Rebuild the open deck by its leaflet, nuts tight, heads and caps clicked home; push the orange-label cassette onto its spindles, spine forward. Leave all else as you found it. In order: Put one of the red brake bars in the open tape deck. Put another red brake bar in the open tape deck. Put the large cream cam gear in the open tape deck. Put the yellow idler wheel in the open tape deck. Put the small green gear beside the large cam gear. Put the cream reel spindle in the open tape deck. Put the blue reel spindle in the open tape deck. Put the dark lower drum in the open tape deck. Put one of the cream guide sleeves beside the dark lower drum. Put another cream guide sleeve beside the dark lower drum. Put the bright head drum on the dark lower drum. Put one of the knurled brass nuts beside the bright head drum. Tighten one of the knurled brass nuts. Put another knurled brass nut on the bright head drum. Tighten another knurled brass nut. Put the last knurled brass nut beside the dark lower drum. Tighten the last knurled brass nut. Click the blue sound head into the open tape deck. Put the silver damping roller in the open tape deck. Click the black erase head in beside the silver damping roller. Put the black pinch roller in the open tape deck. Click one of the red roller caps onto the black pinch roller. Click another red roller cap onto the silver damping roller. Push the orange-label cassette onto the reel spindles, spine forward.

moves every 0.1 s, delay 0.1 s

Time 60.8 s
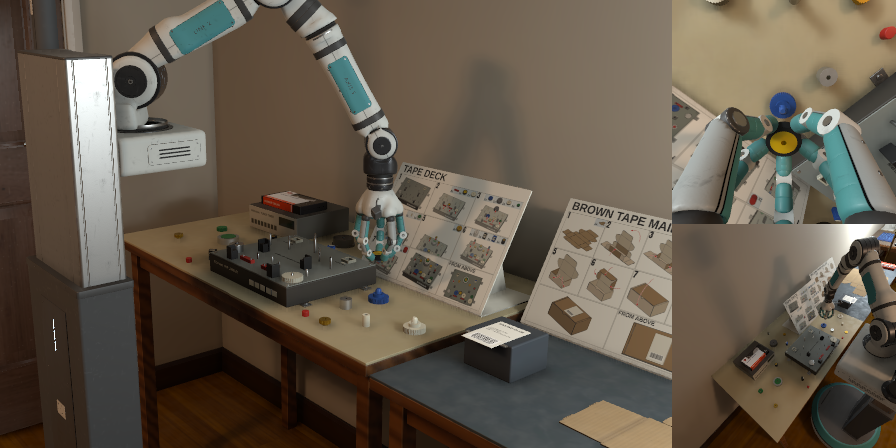C515 R523640709500600501450499587032t500476647i523493647m514519646r486519647l477492647e467492706

R453499524500495500500
R454499524500495501500
R454499524500496501500
R454499524501496500500
R453499524501496500500
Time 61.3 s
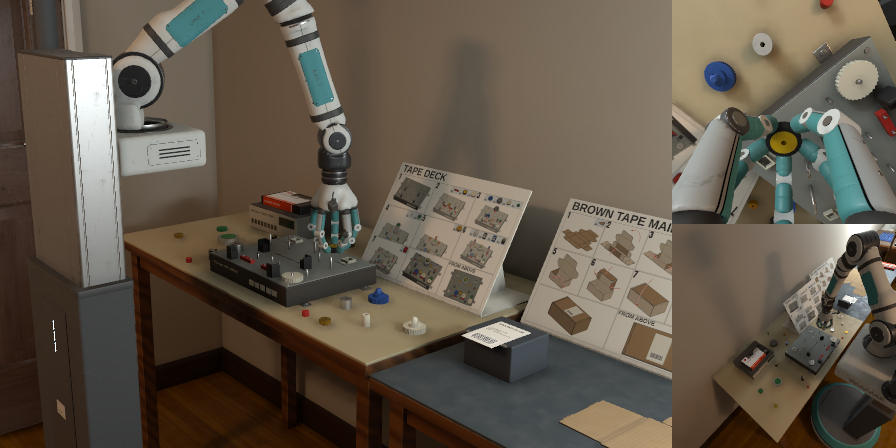C515 R498640723500600500443500582032t500476647i523493647m514519646r486519647l477492647e459483716

R454499524500496501500
R458500522500497501500
R462501520501497500500
R466502517
R471504514500498500500
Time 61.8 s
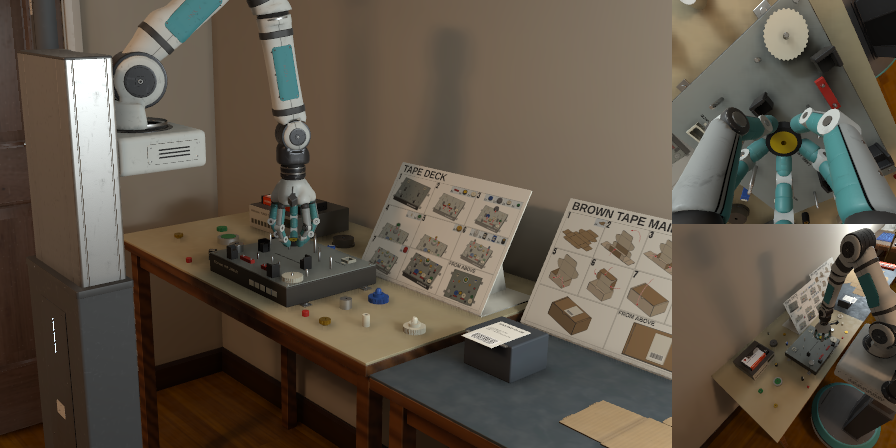C515 R474640736500600500438500578032t500476647i523493647m514519646r486519647l477492647e451479726

R478507511500498501500i487503494m494489495r506489494l512506494
R484510508
R489512505
R493512502
R497507500
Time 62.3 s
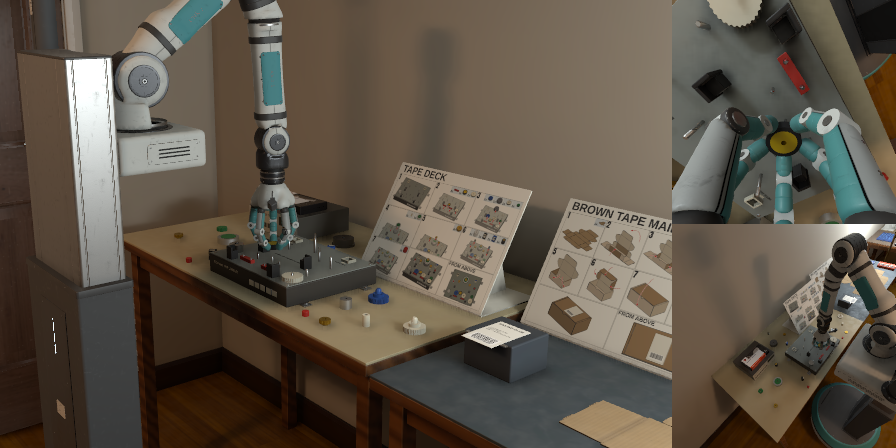C515 R463645742500600500436500577032t500476647i523492647m514519647r486519646l477493647e450482735

hold
R500499499
hold
hold
hold
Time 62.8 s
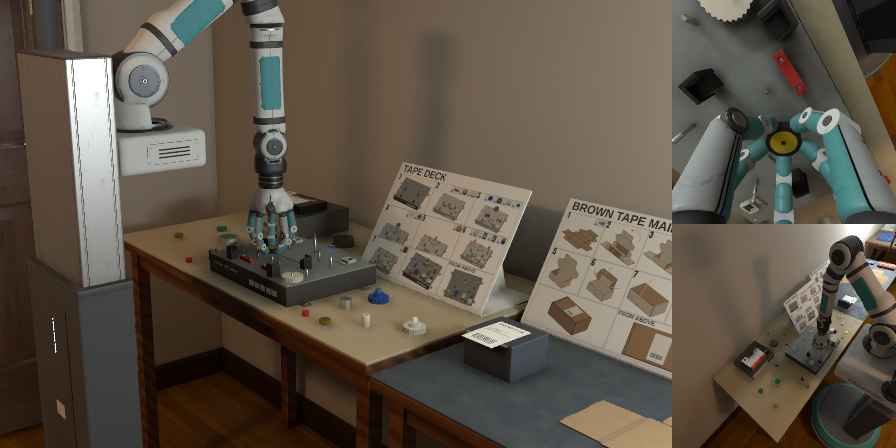C515 R462647743499600500436500577032t500476647i523492647m514519647r486519646l477493647e452483736

hold
Ri488504494m493490494l513505493
R501500498
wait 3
R499500499
R499501499500500499500
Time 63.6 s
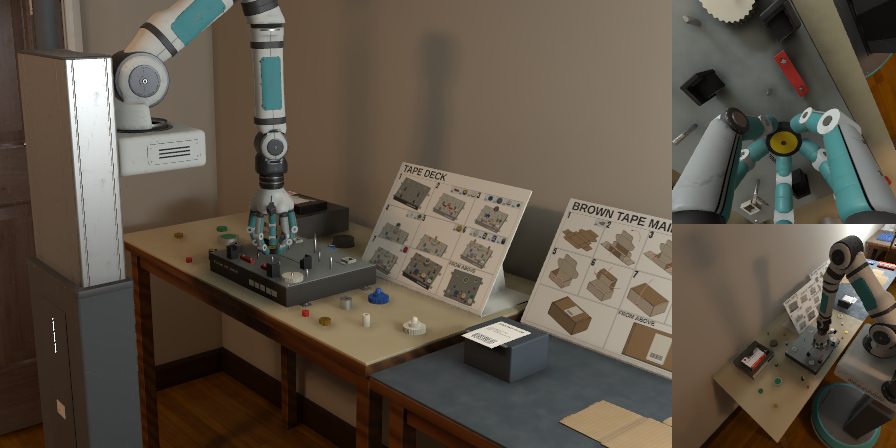C515 R463647742499600500436499577032t500476647i523493647m514519647r486519646l477493646e452483736

R499502499
R500503499
R500505499
R500505499
R500505499
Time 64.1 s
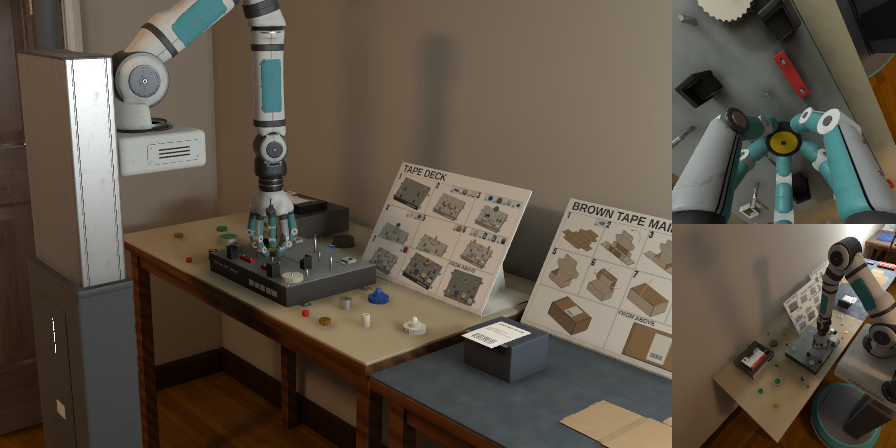C515 R462649742500600500436500577032t500476647i523493647m514519647r486519646l477493646e453485737

R500505499
R499505499
R499504500i487504494l512504494
R499505500
R500505499
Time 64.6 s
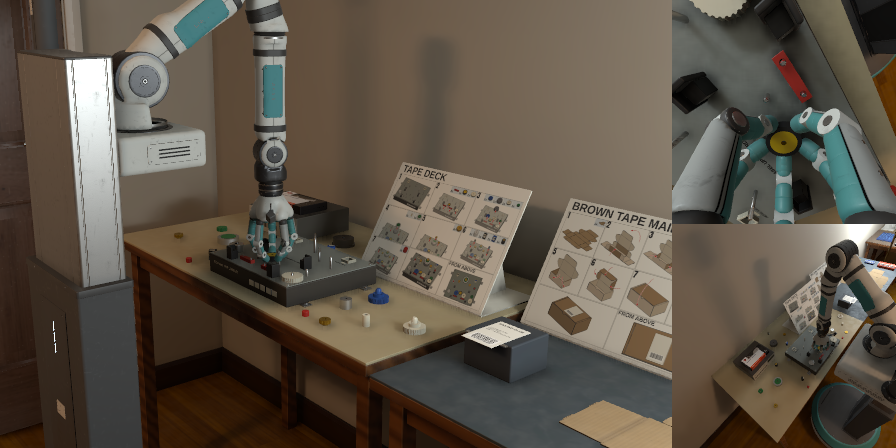C515 R462652742500600500436500577032t500476647i523493647m514519646r486519646l477492646e455488738

R500504499
hold
hold
Rt500507497i491503496m495493496r504492497l509504496
Rt500502499i497501499m499498499r501498499l503501499
Rt500499500i501500500m501500500r500501500l499500500
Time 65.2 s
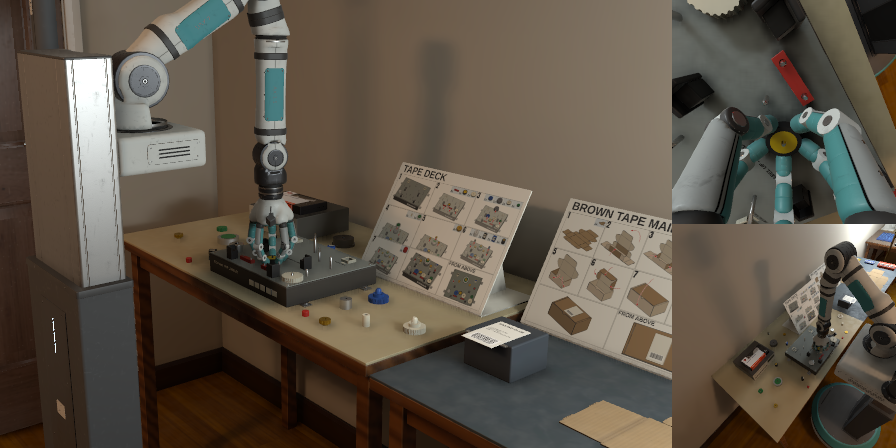C515 R462654742500600500436500577032t500476647i523493647m514519646r486519646l477492647e456489739

hold
Rt500499500i501500500m500501500r499500500l499500500
Rt500499500i501500500m500501500r499501500l499500500
Rt500496500i503499500m502503500r498503500l497499500
Rt500495500i504499500m503504500r497504500l496498500
Ri505498500m503504500l495498500
Rt500497500
R499498499i503499500m502502500r498502500
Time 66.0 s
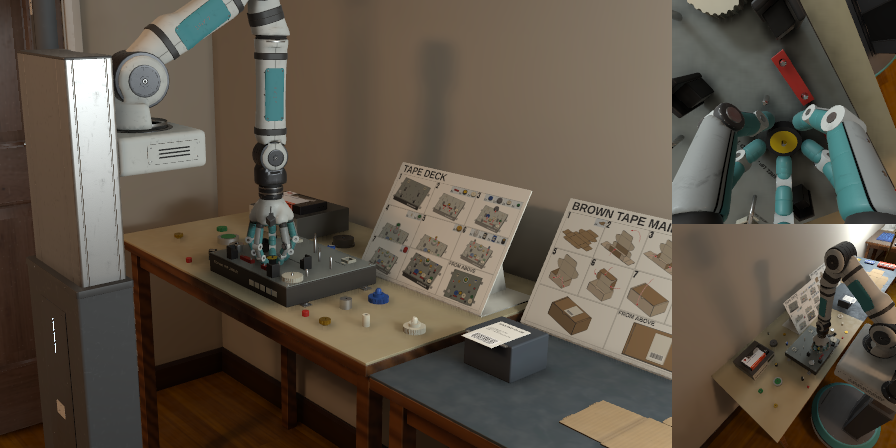C515 R462654742500600500436500577042t500470647i528491646m517523646r483523646l472490646e456489739

R499493500
R499487501t500501500i499500500m500501500r500499500l501501500
R498484502m499499500r501499500
R497484504
R497486508t500501500
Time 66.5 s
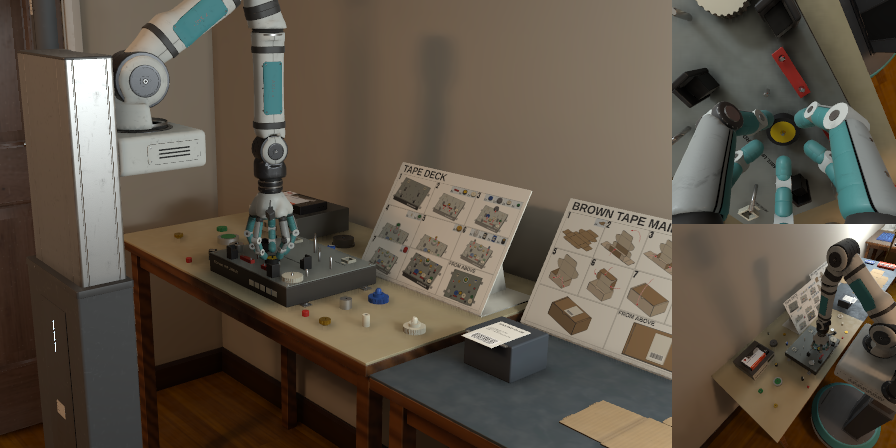C515 R462649743500600500436500577045t500469647i529490646m518525646r482524646l471490647e453485737

R496488510500501500500
R495489511500502500500
R494491512500503500500
R494493514500503500500
R493495515500502500500
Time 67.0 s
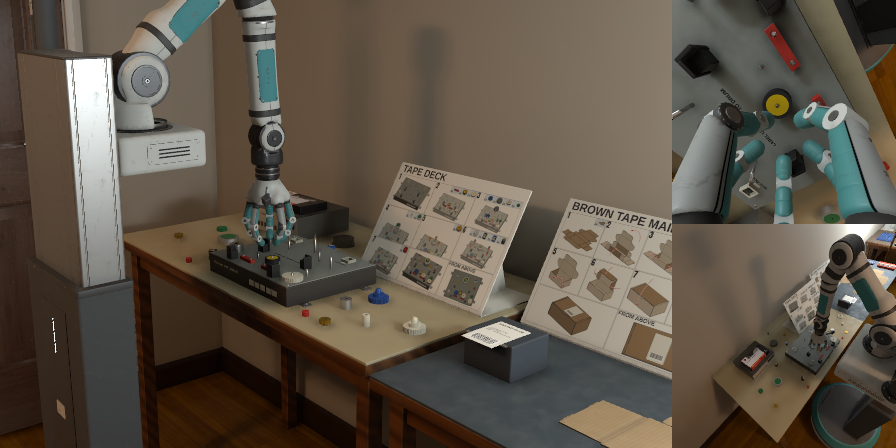C515 R460643749501600500438500579043t500470647i529490646m517524646r482524646l471491647e446480739

R493497516500503500500
R492497518501504500500
R490498523501505500500
R488499528500506501500
R486499533500506501500
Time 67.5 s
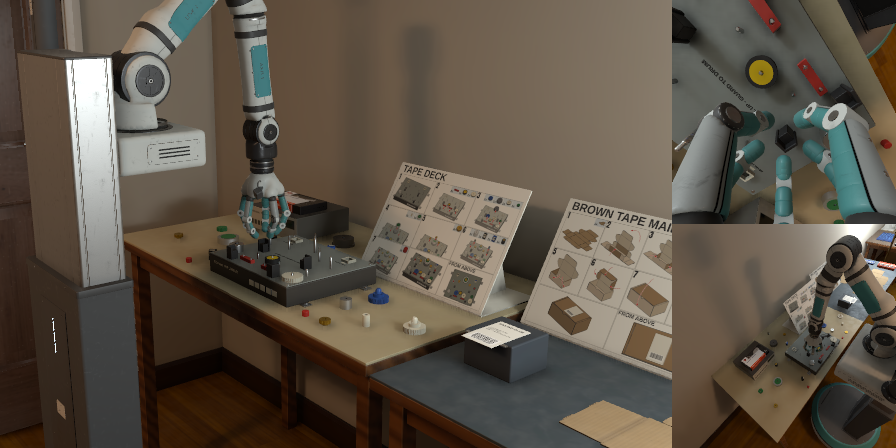C515 R455641760501600500444500583043t500470647i529490646m517524646r482524646l471491647e440479745

R485499536500507500500
R486499533501507500500
R488499528501505500500
R490499522501504500500
R493499517
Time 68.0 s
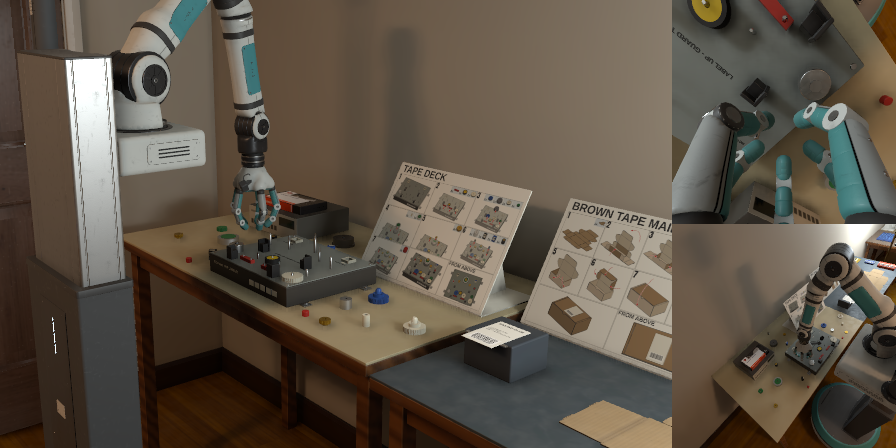C515 R448641778501600500454500589043t500470647i529490646m517524646r482524646l471491647e431481755

R496499509500501501500
hold
hold
hold
hold
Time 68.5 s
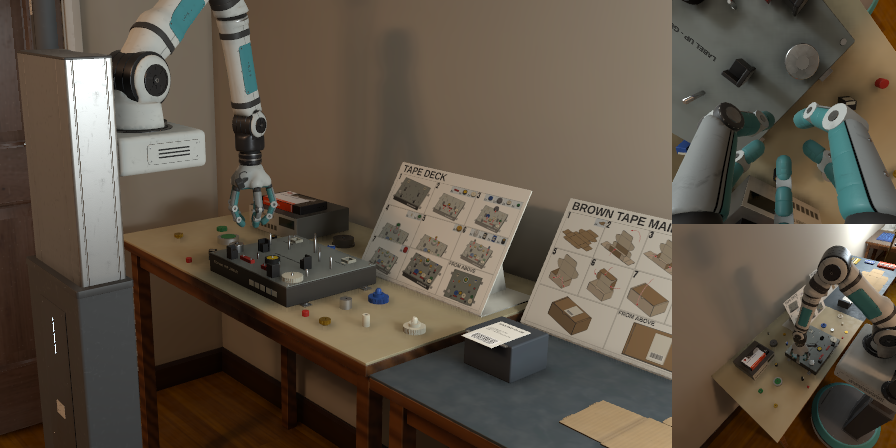C515 R446641783500600500456500590043t500470647i529490646m517524646r482524646l471491647e429481757

Rt500499501m501501501r500501501l499500501
Rt500490503i514496504m506508503r494508503l486495504
Rt500470506i544486504m518525506r482524506l456486504
Rt500456503i568478492m528539502r472539502l433478492
Rt500453497i566479481m529539497r471539497l435479481
Rt500469494i543486479m520527494r480527494l457486479
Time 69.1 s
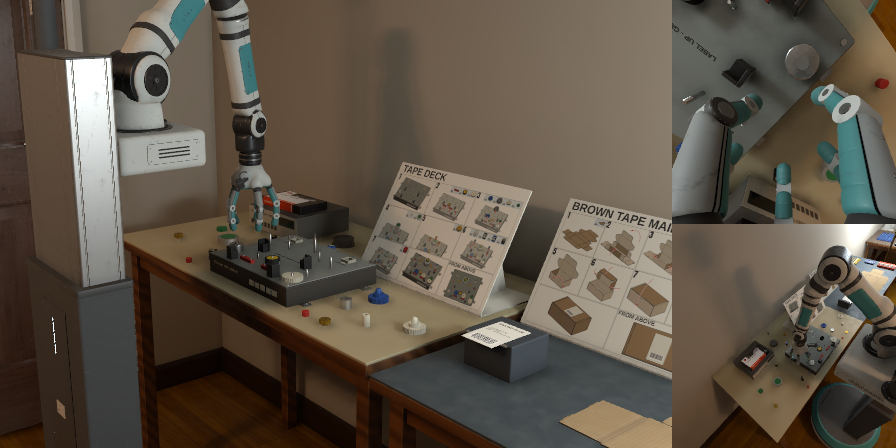C515 R446641783500600500456500590098t500442653i568478652m533546652r467546653l432478652e429481757

Rt500483495l479493486
Ri509497492l490497492
Rm501502499r499502499
hold
R500498500t500507500m499499500r501499500
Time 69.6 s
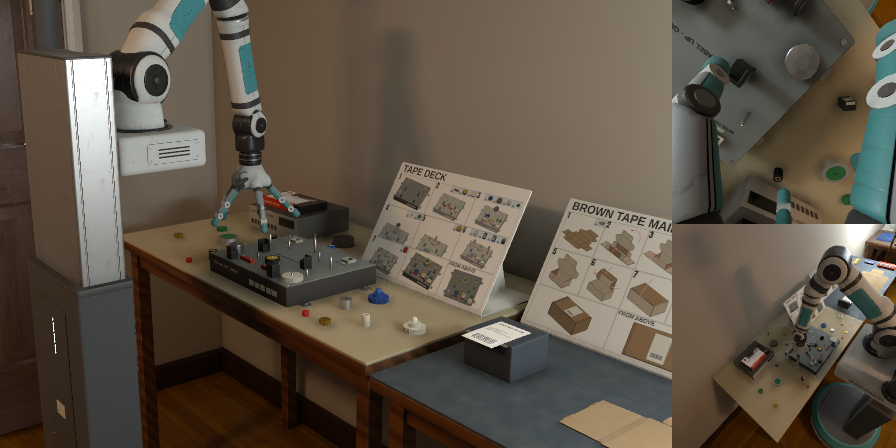C515 R446641783500600500456500590158t500410647i612464630m553572647r447572647l388464630e429481757

R498495505t500511500m497496500r503496500
R495492511500501499500t500512500m495493500r505493500
R491493520500503499500t500510500m494492500r506492500
R488495529501505500500t500507500m494491500r506492500
R484497537501506501500t500505500m494491500r506492500
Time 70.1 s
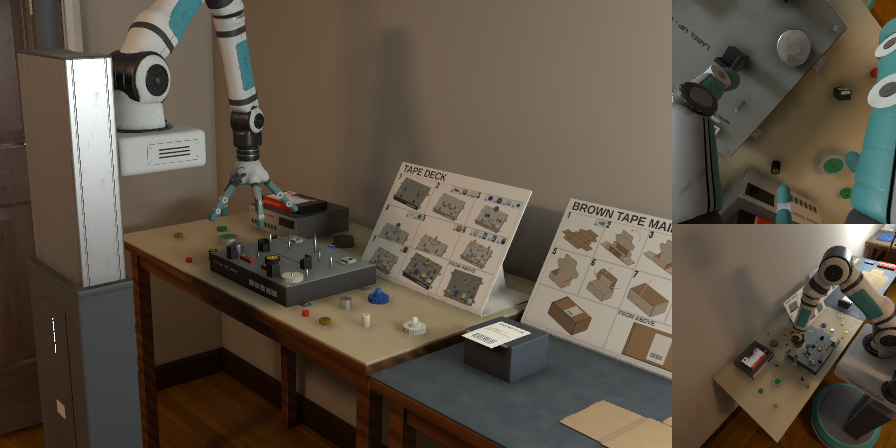C515 R444639789501600500458500591143t500423647i612464629m548565647r452565647l387463629e426480758

R482497543500508500500t500504500m493491500r506491500
R481498546500509500500t500504500m493491500r507491500
R480499548501509500500t500506500m493491500r507491500
R480499548501510501500t500507500m493491500r507491500
R480499548501510501500t500507500m493491500r506491500
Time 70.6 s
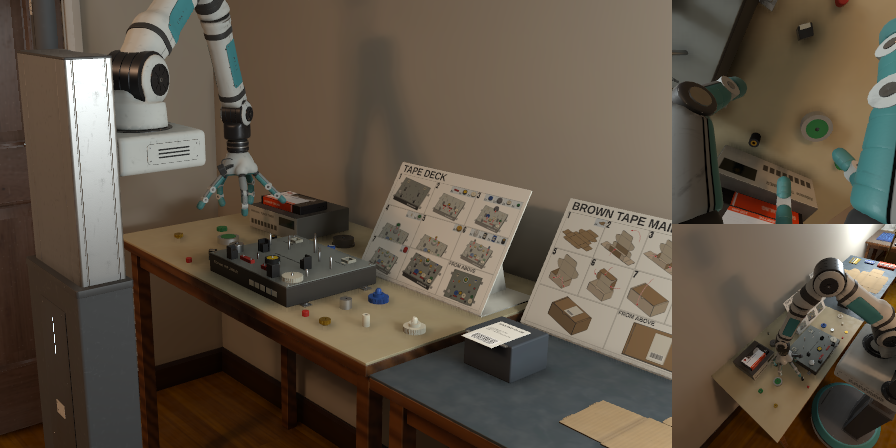C515 R434638813501600500473500596116t500431647i612464629m538552647r462552647l387463629e417486767

R481499548501509500500t500508500m493491500r507491500
R481499546500509500500t500508500m493491500r507491500
R482499542500508500500t500508500m493490500r507491500
R484499537501507500500t500508500m493490500r507490500
R487500531501506500500t500509500m493490500r507490500
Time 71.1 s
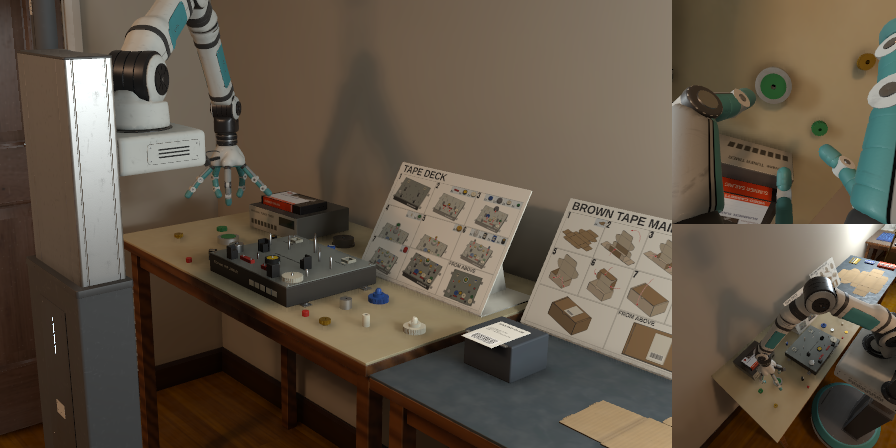C515 R423638839501600499490501600085t500443647i612464629m528538647r472539647l387463629e410496777

R490501526501505500500t500510500m493490500r507490500
R491503522501503501500t500511500m493490500r507490500
R492505519501503501500t500511500m497495500r504495500
R493508515501502500500t500511500m497495500r504495500
R494510512t500511500
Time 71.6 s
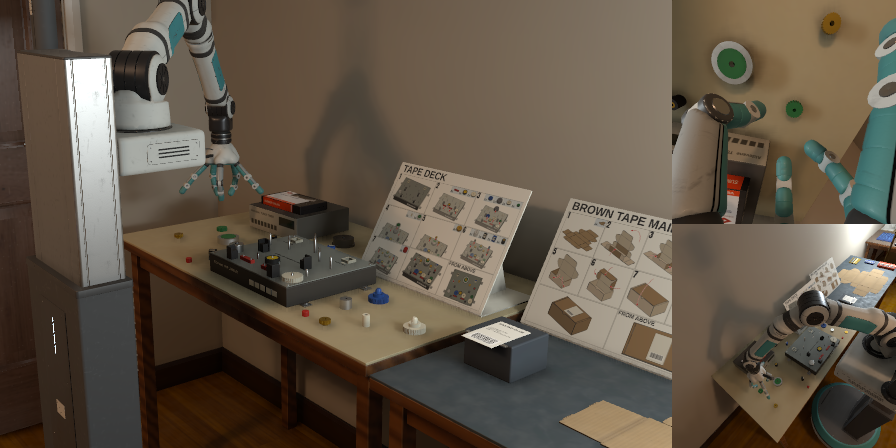C515 R418640854500600500499500600052t500459647i612464629m518525647r482525647l387463629e407505782

R496512508t500503499m499498499r501498499
R498511503t500504498i499500502m497496498r503496498l501500501
R499506500t500502500i501500500m499500500r500499500l500500499
Rt500504500m500501500
Rt500503501l499500499
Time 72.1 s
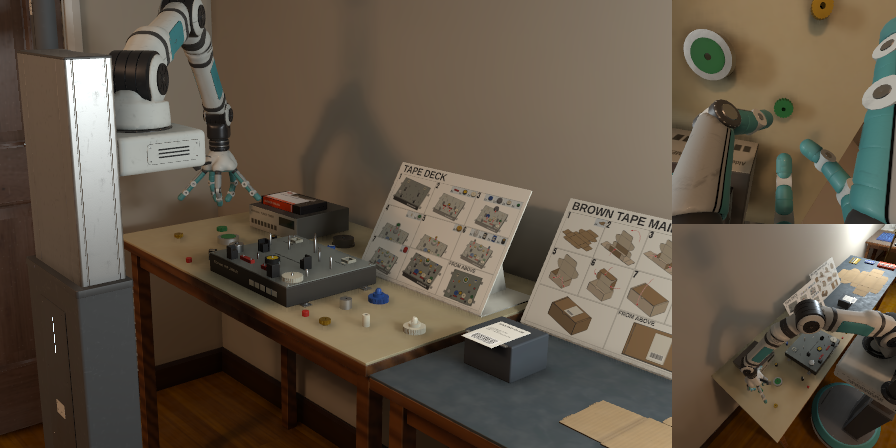C515 R416646859500600500500500600039t500469646i613463629m515521646r485521646l388464630e406512785

Rt500501500m500499500r501499500l498499498
Rt500503499i498500502m498496499r503496498l499500499
Rt500501500i499500500m501500500r500501500l497499497
Rm501501500
R501498498i501500499r498502501
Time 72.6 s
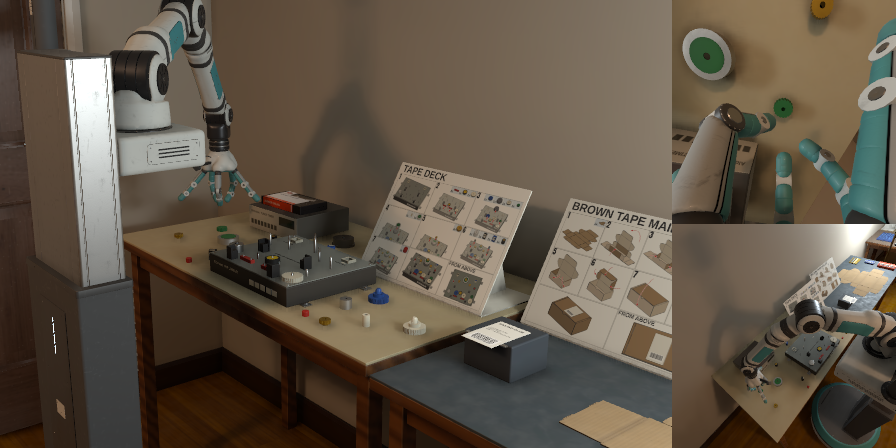C515 R416646859500600500500500600036t500473646i611464631m515520646r485521646l390464632e406512785

Ri502499498r499501500
Ri502499498l497499497
Ri504499496
hold
R499505498
R498515498500501500500
R498524498
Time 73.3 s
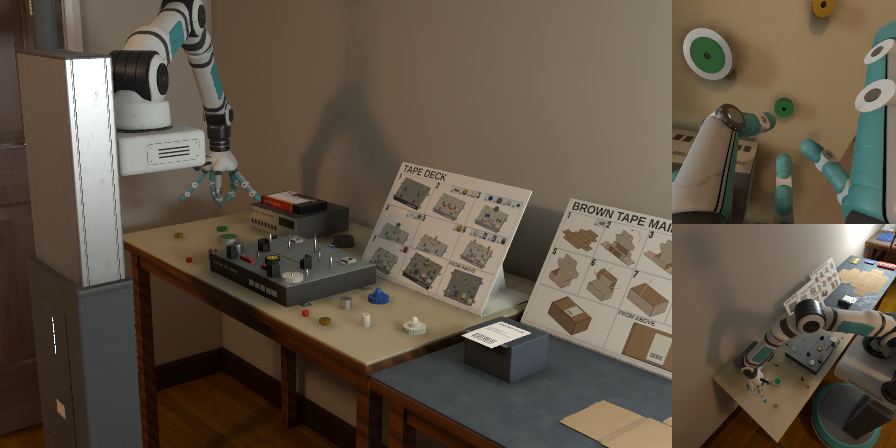C515 R416647858500600500500500600039t500472646i611464631m516522646r484522646l389464631e406512785

R499529498
R500529498
R500526498
R500520498
R500514499
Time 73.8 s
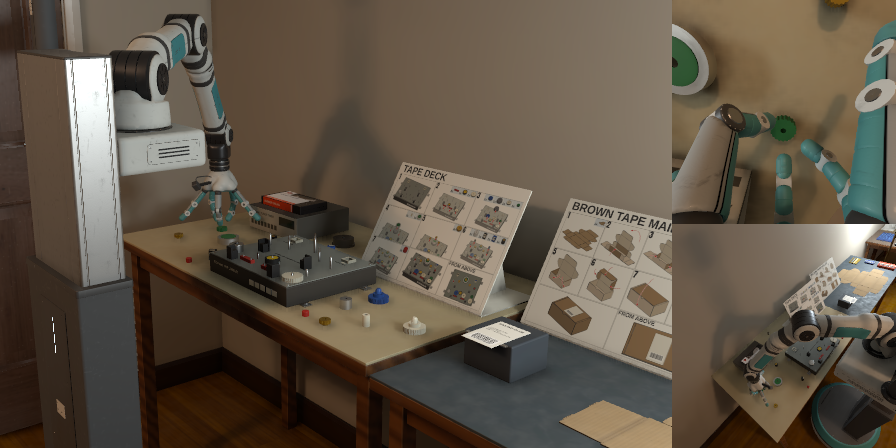C515 R415662858500600500500500600039t500472646i611464631m516522646r484522646l389464631e406524789

R500508499
hold
hold
Rt500502500i502499498m499499500r501499500l499499498
Rt500504500m497497500r503497500
hold
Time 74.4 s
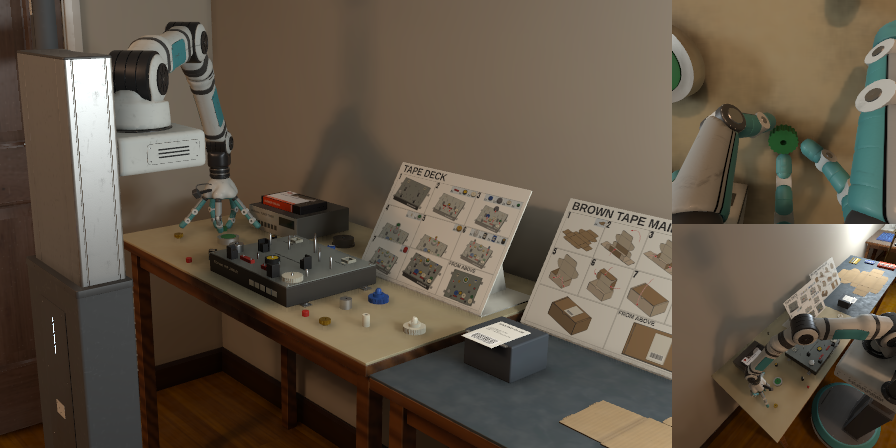C515 R415666858500600500500500600038t500473646i611464631m516521646r484522646l390464631e406528790

Rt500504500m497497500r503496500
Rt500504500m497497500r502496500
Rt500504500m498496500r502496500l496499496
Rt500499500m497496500r499500500
Rt500503498m499498498r502498498
Rt500508495i499500501m496495496r505494496l498500499
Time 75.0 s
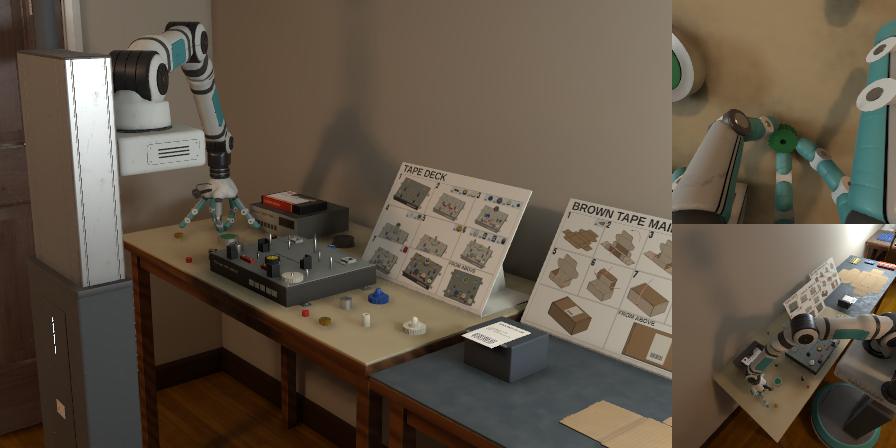C515 R415666858500600500500500600028t500477647i611464631m513517647r487518647l392464633e406528789

Rt500514494i496501504m494493495r507491495l502501502
Rt500513494i493502506m494492495l505502504
Ri493502506r506491495l507502505
Ri494502505l506502505
Ri495502504l506502504
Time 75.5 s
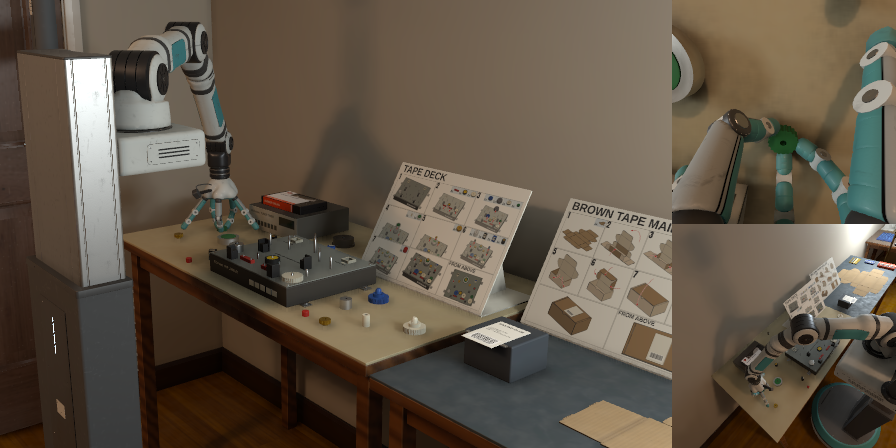C515 R415666858500600500500500600026t500479646i605466636m512517646r488517646l396466637e406528790

Rl506502504
R500497499
R500490499i499500501l504501502
R500480499l504501502
R500471498
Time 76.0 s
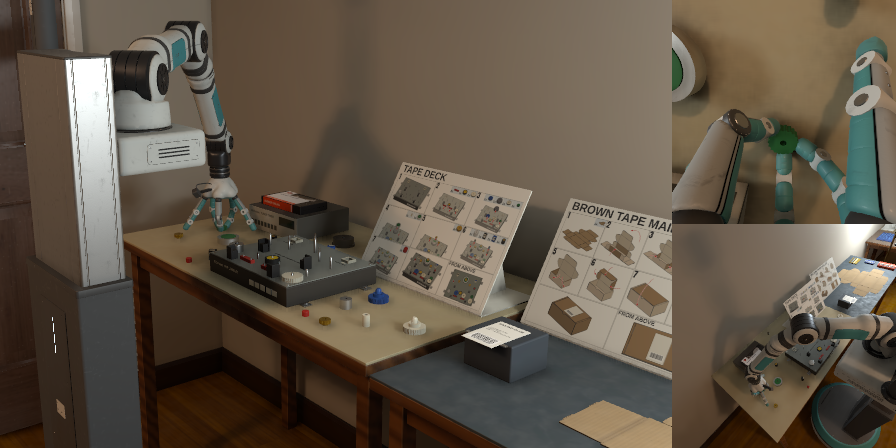C515 R415665858500600500500500600026t500479646i600467640m512517646r488517646l403469642e406526789

R500467497l504501502
R500467495
R501471491
R501475487t500511495i499500500m493492496l503501501
R502478483499499500500
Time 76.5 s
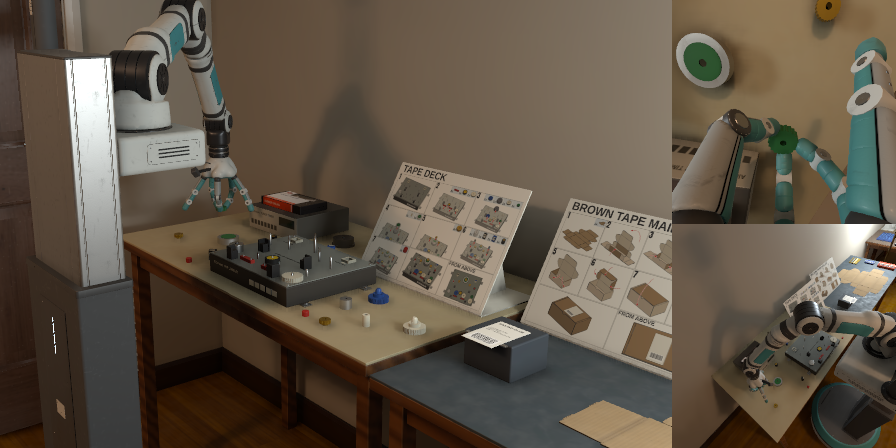C515 R416649856500600501500499600026t500479646i600467640m512517646r488517646l408470644e406512785

R503482479i498501501
R503486475t500511494i496502503m494492495
R503491471500499500500i495502503
R504494467
R506497460500499500500i499500500r507491495
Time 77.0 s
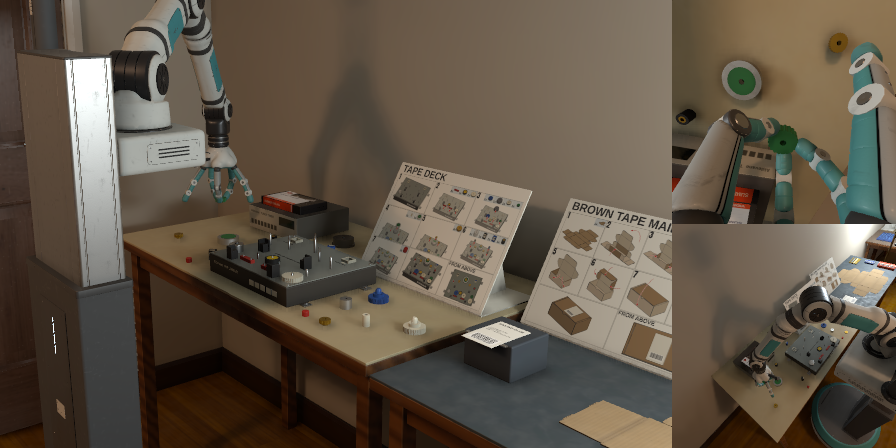C515 R417641844500600500499500600025t500479646i596469642m512517646r488517646l411471645e407499779

R507498454500498500500i499500500
R507499449i498501501
R507499447499498500500
R507499446499498500500i497501501m493492495
R507499446500498500500
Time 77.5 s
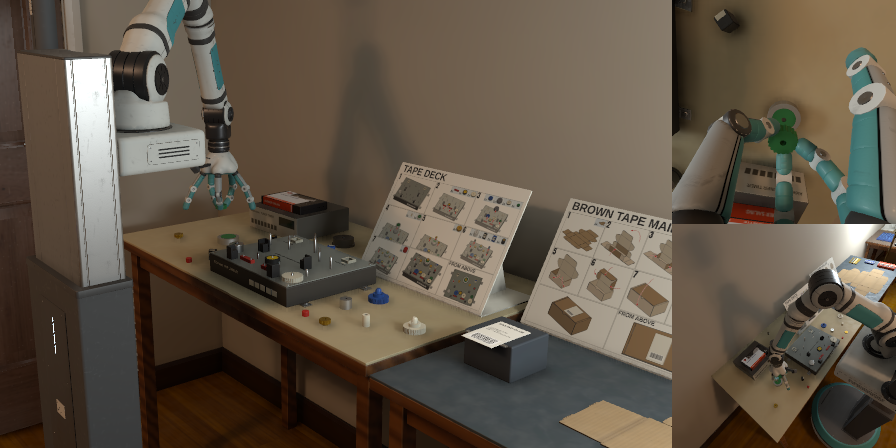C515 R421640819500600500496500600025t500479646i592470644m512517646r488517646l411471645e410488771

R507499447500498500500
R508499447499498500500i499500501
R508499448499498500500
R508500450500498500500
R509500453500498500500
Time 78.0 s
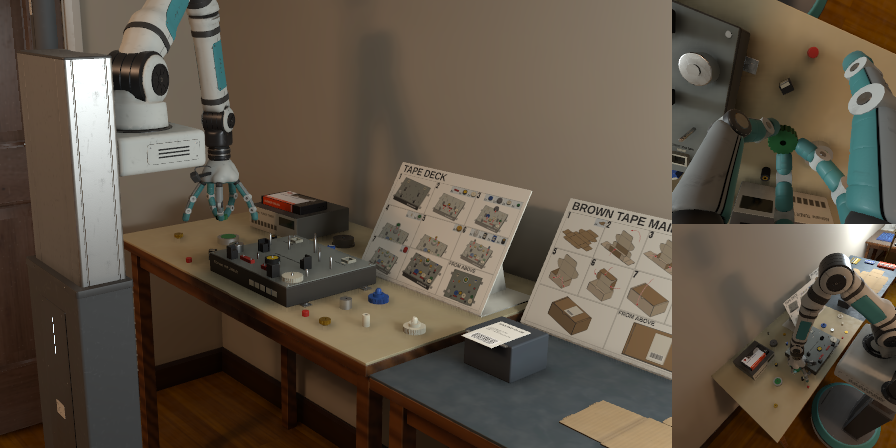C515 R425640790500600500492500600025t500479646i590471645m512517646r488517646l411471645e415480762

R512499457500498500500
R515499460500498500500
R519499461499498500500
R524499462
R529500463500498500500
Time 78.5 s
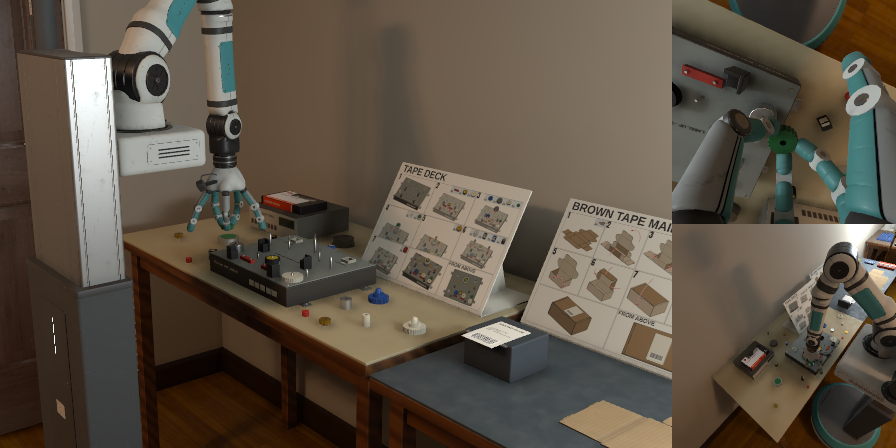C515 R433640767500600500488500599025t500479646i589471645m512517646r488517646l411471645e425477754

R533500463
R536499462500498500500
R539498462500498500500
R540498463500498500500
R540497464500498500500
